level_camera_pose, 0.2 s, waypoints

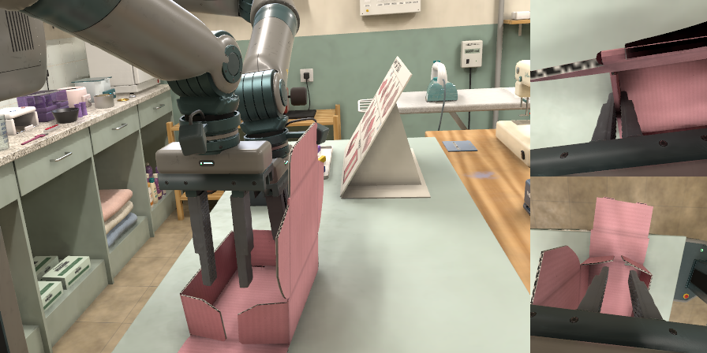R -69 309 616, 1 100 1, -97 1 26, 36. L 9 377 812, 10 99 -2, -26 0 -97, 8. Base. Camera 406, -2 29 96, 100 7 0
R483577404501600501403501526036 L502594453510599498474500403008 B500500500

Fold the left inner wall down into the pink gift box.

R482574414508599506406506533029 L503594457510599498475500403005
